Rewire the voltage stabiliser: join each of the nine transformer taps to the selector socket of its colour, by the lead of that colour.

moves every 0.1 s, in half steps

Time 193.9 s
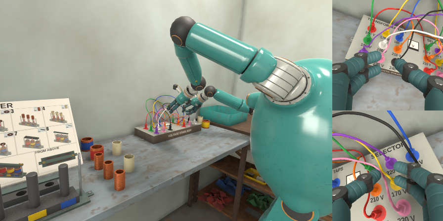C512 R537567570444568548581531551017t500482645i512517647m488516647e641551534 L513552507455568558560476576018t500518646i512483646m488483647e514467419

hold
hold
hold
R500504500
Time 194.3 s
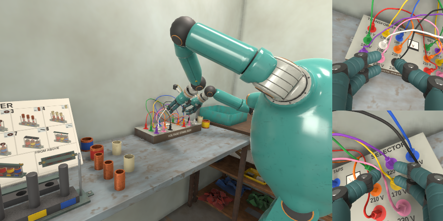C512 R537567570444568548580531551017t500482645i512517647m488516647e641551534 L513553507455568558560476576018t500518646i512483646m488483647e514467419

hold
hold
hold
hold
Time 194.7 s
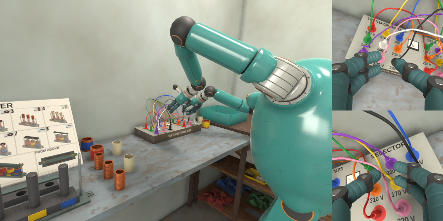C512 R537568570444568548581531551017t500482645i512517647m488516647e641551534 L513553507455568558560476576018t500518646i512483646m488483647e514467419

R503496489
R508490477
R514482463
R520476453
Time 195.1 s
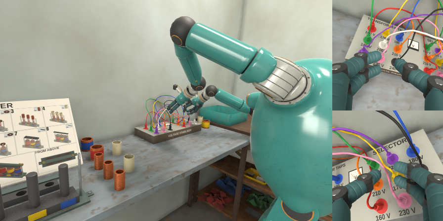C512 R539566565444568548580531551017t500482645i512517647m488516647e642552534 L513553507455568558560476576018t500518646i512483646m488483647e514467419

R526474446e504524482
R526476443e497536470
R529478444e496536466
R532480445
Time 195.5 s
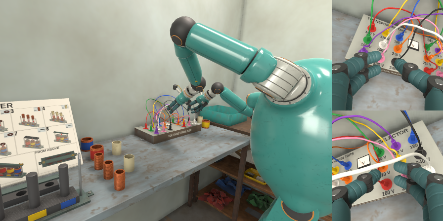C512 R545560553444568548580530551017t500482645i512517647m488516647e642559528 L513553507455568558560476576018t500518646i512483646m488483647e514467419

R534480448
R533484455
R525490466
R517494477
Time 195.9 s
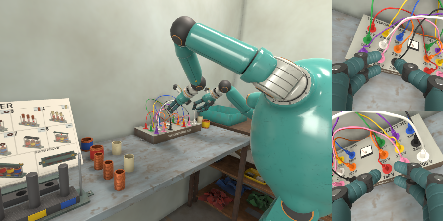C512 R551557544444568548580530551017t500482645i512517647m488516647e644562526 L513553507455568558560476576018t500518646i512483646m488483647e514467419

hold
hold
hold
R500500500
